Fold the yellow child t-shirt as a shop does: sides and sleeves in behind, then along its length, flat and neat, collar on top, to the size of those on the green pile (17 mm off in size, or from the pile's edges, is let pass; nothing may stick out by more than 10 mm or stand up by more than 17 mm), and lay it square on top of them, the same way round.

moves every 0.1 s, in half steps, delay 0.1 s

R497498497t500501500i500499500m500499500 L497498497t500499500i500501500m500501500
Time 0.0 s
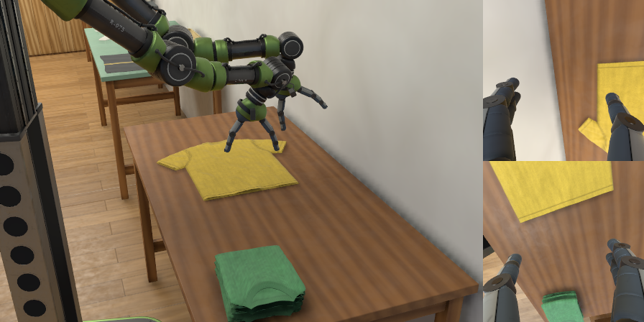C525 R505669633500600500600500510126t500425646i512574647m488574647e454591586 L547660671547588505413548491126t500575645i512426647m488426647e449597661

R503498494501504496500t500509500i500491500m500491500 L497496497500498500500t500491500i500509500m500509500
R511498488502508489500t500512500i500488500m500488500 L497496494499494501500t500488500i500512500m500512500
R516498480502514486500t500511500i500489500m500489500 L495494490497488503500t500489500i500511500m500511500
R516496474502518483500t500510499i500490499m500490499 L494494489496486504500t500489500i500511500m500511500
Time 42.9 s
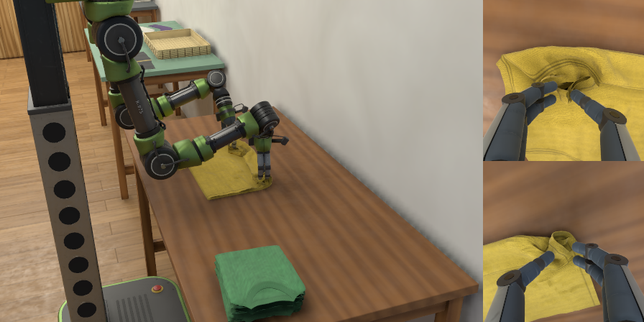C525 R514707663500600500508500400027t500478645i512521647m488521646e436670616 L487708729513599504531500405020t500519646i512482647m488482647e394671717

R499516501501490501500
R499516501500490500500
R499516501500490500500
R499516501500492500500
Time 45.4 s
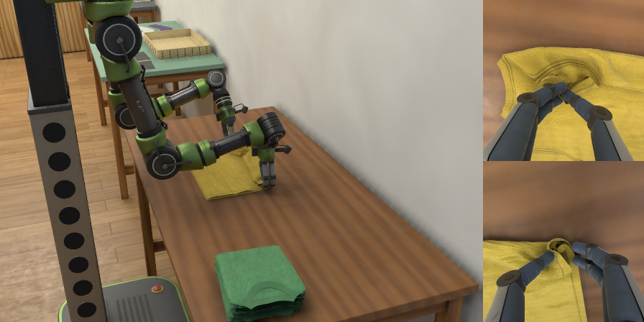C525 R516714659500600501520501402027t500477645i512521647m488521646e438670615 L487708729513599504531500405000t500505647i512497647m488493649e394671717

R505500486 Lt500465474i500525484m500531481
R505500486500498500500 Lt500467476i500523486
R505498486 Lt500469477m500530482
R504498484 Lt500471479i500518488
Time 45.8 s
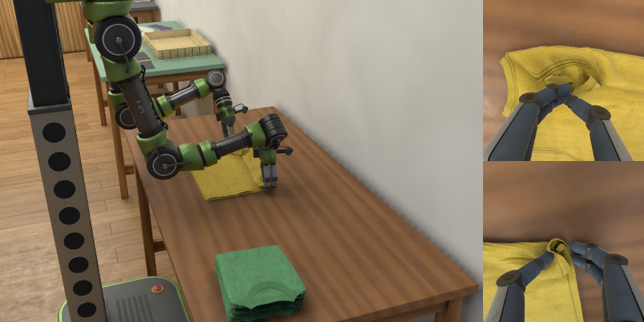C525 R518714656500600501521501402027t500477645i512521647m488521646e439670615 L487708729513599504531500405000t500499644i512503644m488494648e394671717

R505498486
R504500487500498500500t500501501
R504500487
R502500489
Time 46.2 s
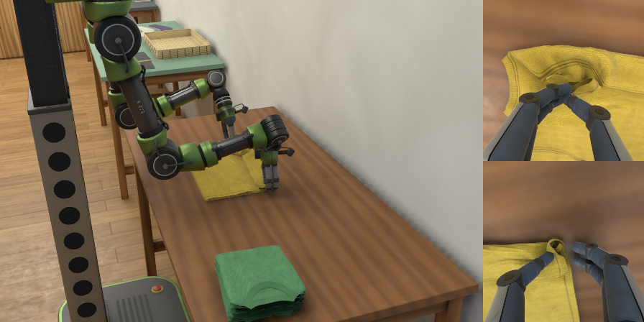C525 R519714654500600501522501402027t500477646i512521647m488521646e440669615 L487708729513599504531500405000t500499644i512503643m488494648e394671717

R504498490t500501500
R503498491
Rt500501499
hold
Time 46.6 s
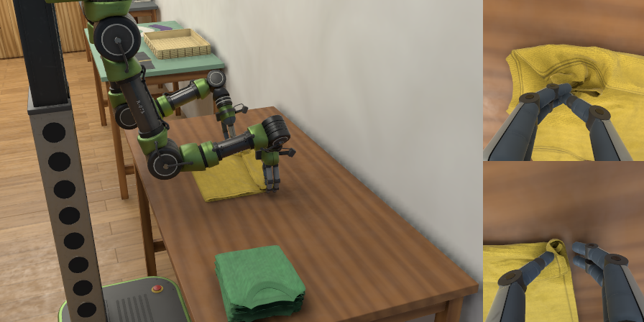C525 R519714653500600501522501403027t500477646i512521647m488521646e440669614 L487708729513599504531500405000t500499644i512503643m488494648e394671717

R499500499t500501499
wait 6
R499498501499498499500
R497498503
R497496506
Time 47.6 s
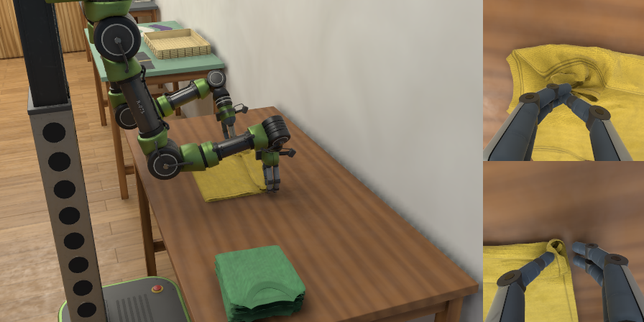C525 R519714653500600500523500403027t500478645i512521647m488521646e440669614 L487708729513599504531500405000t500499644i512503643m488494648e394671717

R496496507500498500500
R497496509500496500500
R497494509
R499494510500496500500t500499500
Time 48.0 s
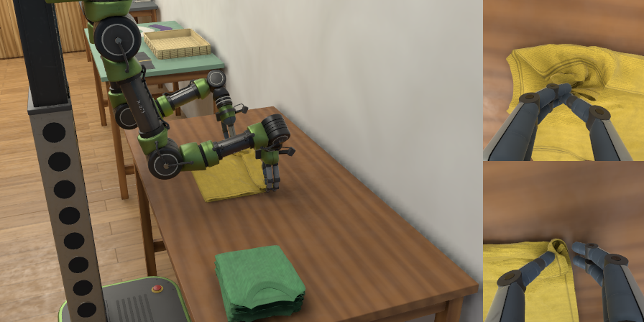C525 R519714654500600500524500403026t500478645i512521647m488521646e440669615 L487708729513599504531500405000t500499644i512503643m488494648e394671717

R500494508500496500500
R503496508500496500500
R504496507500494500500
R507496507500494500500
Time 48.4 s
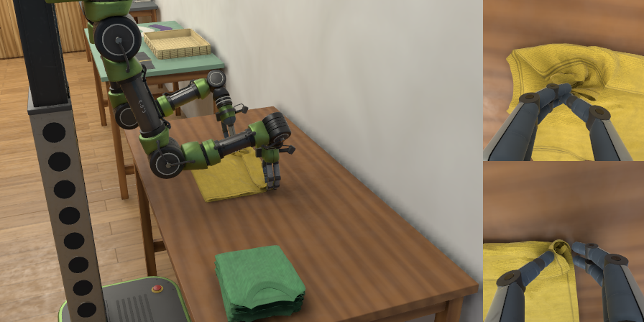C525 R520713656500600500527500404027t500477645i512521647m488521646e442669615 L487708729513599504531500405000t500499644i512503643m488494648e394671717

R509496505500494500500
R509496505
R509496505500496500500
R507496504500496500500
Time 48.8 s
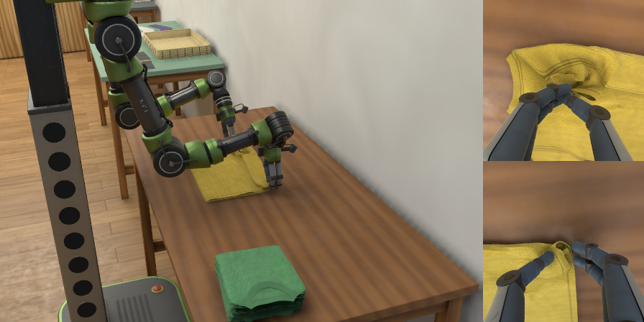C525 R521713657500600500529500404027t500477645i512521647m488521646e444668616 L487708729513599504531500405000t500499644i512503643m488494648e394671717

R507498501
R504498501
hold
hold
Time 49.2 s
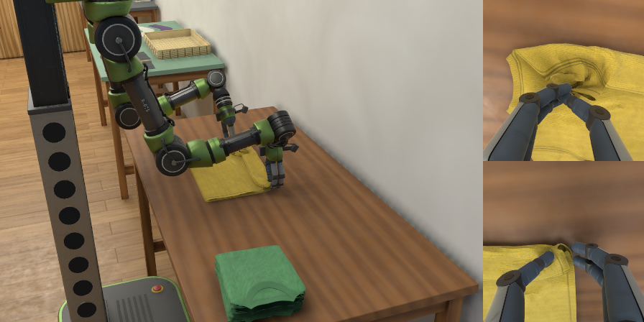C525 R522713657500600500531500405027t500477645i512521647m488521646e445668617 L487708729513599504531500405000t500499644i512503643m488494648e394671717

hold
R499496499
R500492497
R500490497
R501488496
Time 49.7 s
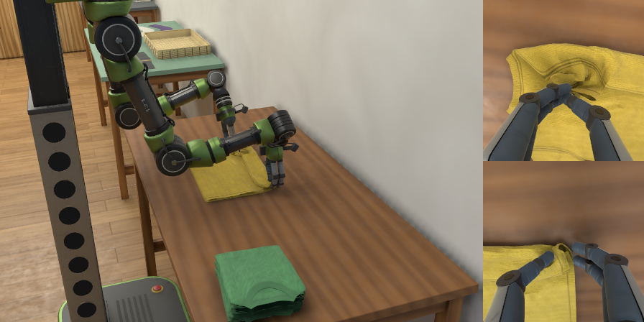C525 R522712657500600500531500405027t500477645i512521647m488521646e445668617 L487708729513599504531500405000t500499644i512503643m488494648e394671717

R501490496
R504490496
R505494494
R507496493
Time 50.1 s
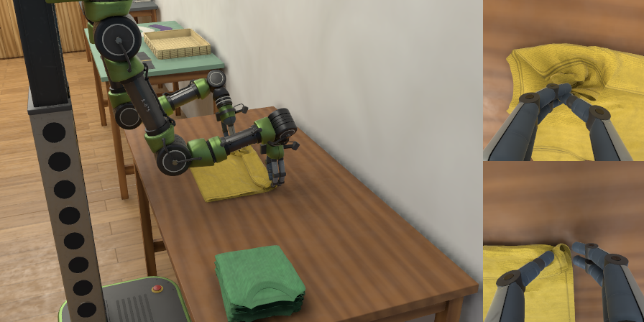C525 R523710656500600500531500405027t500477645i512521647m488521646e446667617 L487708729513599504531500405000t500499644i512503643m488494648e394671717

R508500491
R510502490
R510504490
R508506491
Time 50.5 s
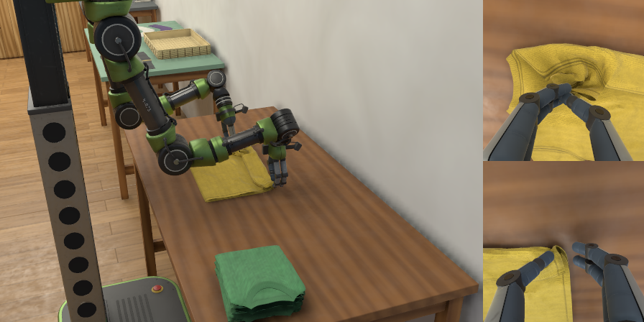C525 R525711655500600500531500405027t500477645i512521647m488521646e447667617 L487708729513599504531500405000t500499644i512503643m488494648e394671717

R505506494
R503508497
R503510497
R501510499
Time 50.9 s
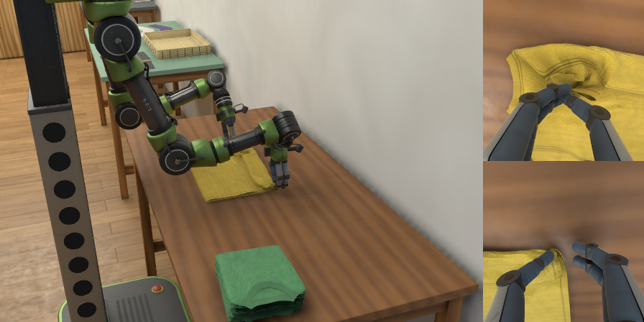C525 R526712654500600500531500405027t500477645i512521647m488521646e448667616 L487708729513599504531500405000t500499644i512503643m488494648e394671717

R500510497
R499510499
R499510499
R499510499
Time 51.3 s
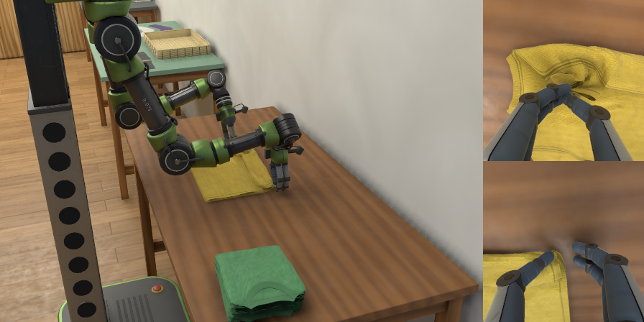C525 R526714654500600500531500405027t500477645i512521647m488521646e448667616 L487708729513599504531500405000t500499644i512503643m488494648e394671717

hold
hold
hold
L500494500499498501500
L503490500499496504500
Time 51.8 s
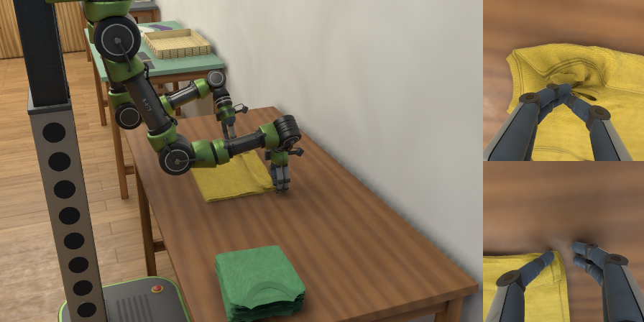C525 R526715654500600500531500405027t500477645i512521647m488521646e448667616 L487708729513599504531500405000t500499644i512503643m488494648e394671717

L506484503497496506500
Rt500500501 L507482501497494506500
L509478503496494507500
L509476503497492509500
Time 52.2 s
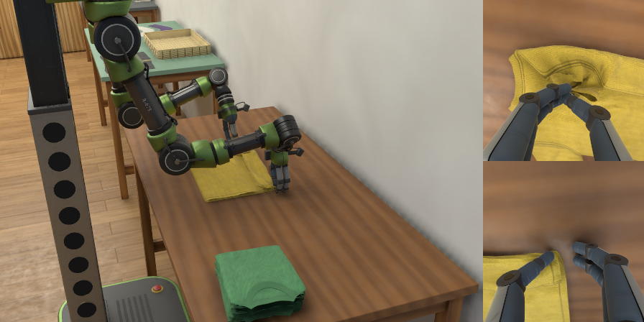C525 R526715654500600500531500405027t500477645i512521647m488521646e448667616 L488706729510599503534500406000t500499644i512503643m488494648e396671718

L510474504496492510500
L510474504496492510500
L511472505495490511500
L513470504495490511500
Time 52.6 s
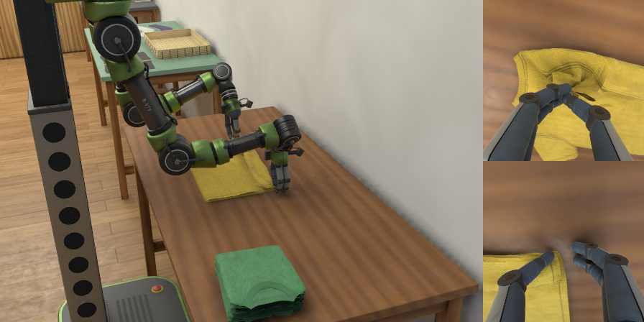C525 R526715654500600500531500405027t500477646i512521647m488521646e448667616 L490702730505600501538499407000t500499644i512503643m488495648e401670720

L514468505496490513500
L516470504495490514500
Rt500500499 L517470505495490514500
L520470505495488511500
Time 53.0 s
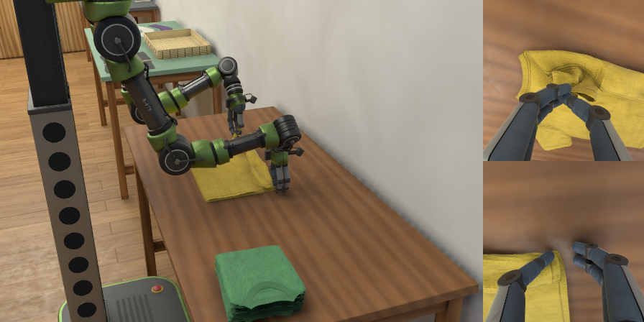C525 R526715654500600500531500405027t500477646i512521647m488521646e448667616 L493697731496600498544500410000t500499644i512503643m488495648e409668722

L520470508495484506500t500472479
L523470508497480500500
L521472506498478496500
L523472508500476492500
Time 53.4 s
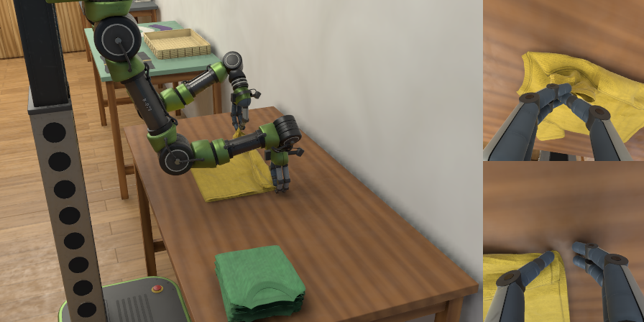C525 R526715654500600500531500405027t500477645i512521647m488521646e448667616 L496692732494600495553499415000t500499644i512503643m488495647e413667724

Rt500500501 L523474508500476492500
L524474506500476492500
L524476506498478493500
L523478505498478493500
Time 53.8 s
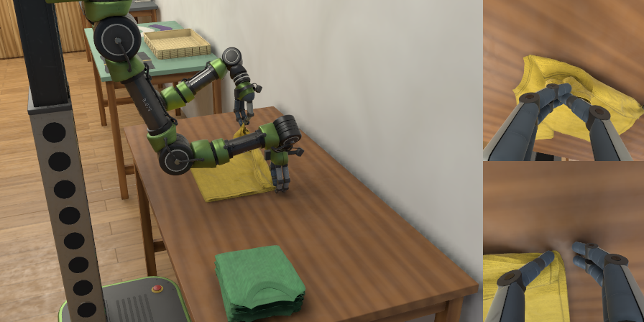C525 R526715654500600500531500405027t500477646i512521647m488521646e448667616 L501688733499600494563496423000t500499643i512503643m488495647e414666724

L521480506498480493500
L521482506501482493500
L519482507501484493500
L517484505500484494500
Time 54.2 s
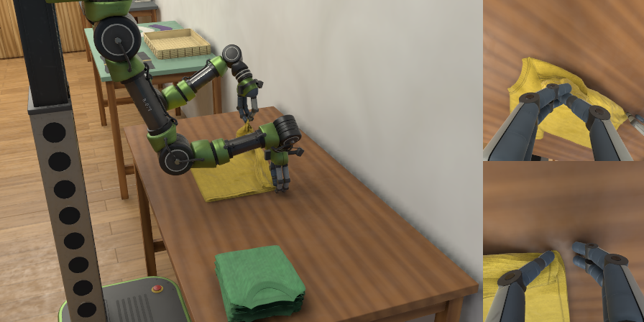C525 R526715654500600500531500405027t500477646i512521647m488521646e448667616 L504685734504600494571493430000t500499643i512503643m488495647e415666724

L516486504500486494500
L514488502498486496500
L510490501
L504494501
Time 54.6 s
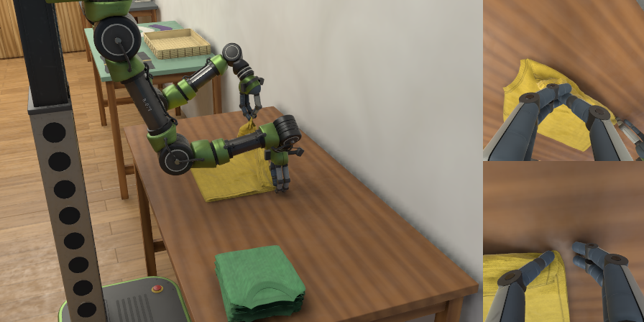C525 R526715654500600500531500405027t500477646i512521647m488521646e448667616 L507684735506600494576491436000t500499643i512503643m488495647e416666725

hold
hold
Rt500500499
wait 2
L497498500
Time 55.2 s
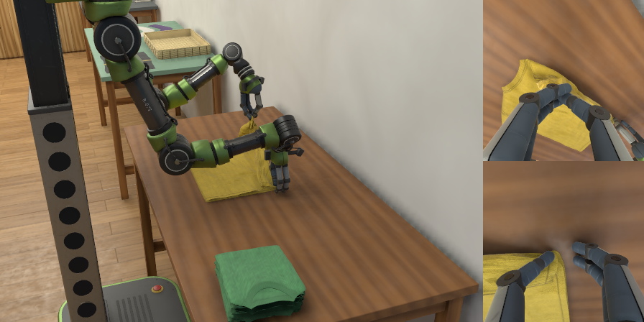C525 R526715654500600500531500405027t500477645i512521647m488521646e448667616 L507683735507600494576491436000t500499643i512503643m488495647e416666725

hold
Rt500500501
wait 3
L506498500501502501500
L514498502502502504500
L523498505500504508500
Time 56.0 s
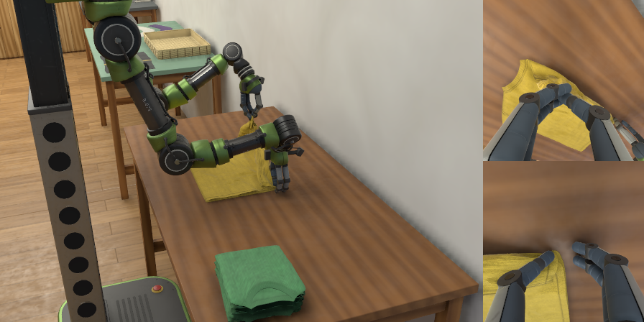C525 R526715654500600500531500405027t500477646i512521647m488521646e448667616 L508683735506600494576492436000t500499643i512503643m488495647e416666725

L527498506500506511500
L533498506502508513500
L536498506502508513500
L538498506500508514500
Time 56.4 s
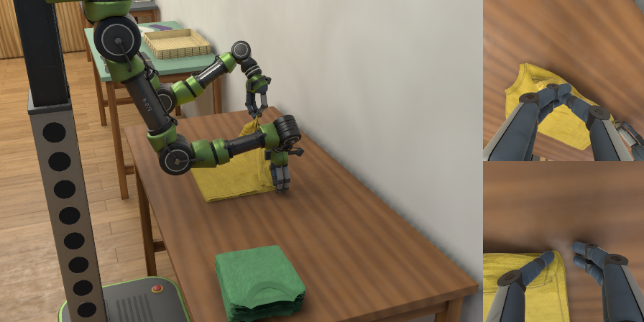C525 R526715654500600500531500405027t500477646i512521647m488521646e448667616 L512683736500600495574497433000t500499643i512503643m488495647e423663726

L540498507500508514500
L541500509501510517500
L543502507502510516500
L541506506499508513500
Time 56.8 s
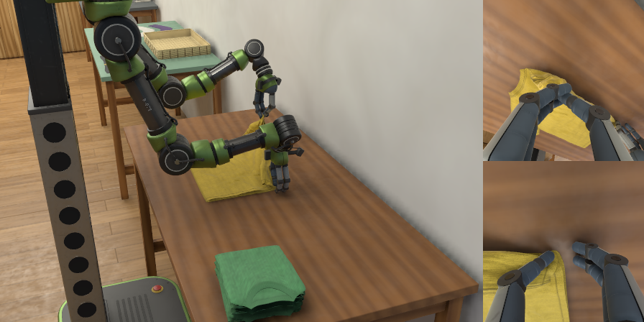C525 R526715654500600500531500405027t500477646i512521647m488521646e448667616 L520684738489599495570504429000t500499643i512503643m488495647e435655729

L538508506499508510500
L537510507497506506500
L536510506499506504500
L533512506499506504500
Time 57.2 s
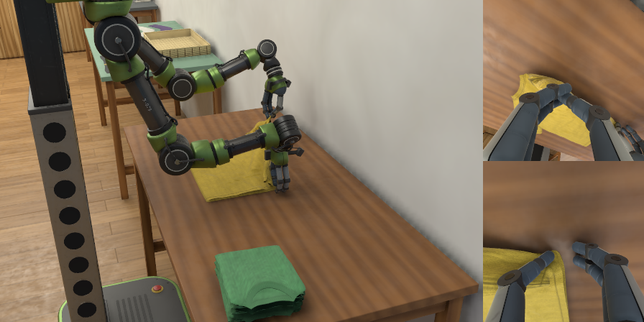C525 R526715654500600500531500405027t500477646i512521647m488521646e448667616 L526685739485599495567507426000t500499643i512503643m488495647e441650731

L531512505499506504500
L526512505497504503500
L524510504497504503500
L519510504
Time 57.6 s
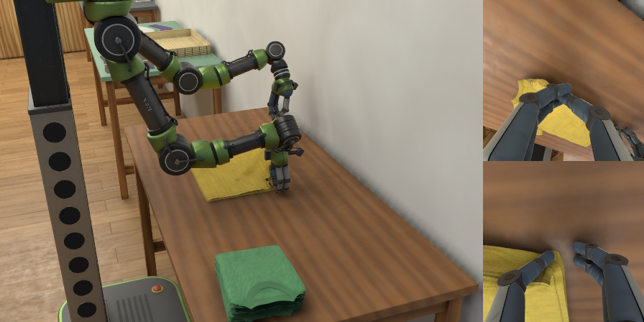C525 R526715654500600500531500405027t500477646i512521647m488521646e448667616 L531687740482598494565508424000t500499643i512503643m488495647e447645732

Rt500500499 L517506502499504501500
L510504501
hold
hold
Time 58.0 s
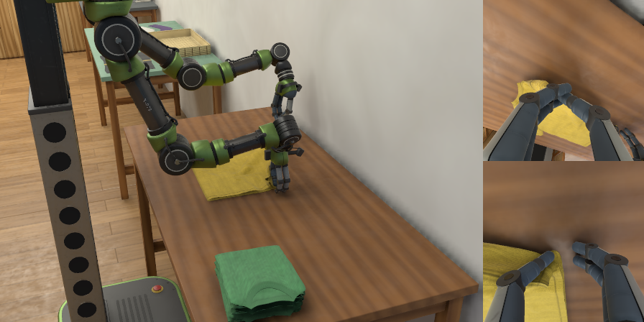C525 R526715654500600500531500405027t500477645i512521647m488521646e448667616 L534689740481598494564508423000t500499643i512503643m488495647e450641733

L497498500500500500500
Rt500500501 L497498500
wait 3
L493496499500500497500
L487492496503500494500
L480490495503500491500
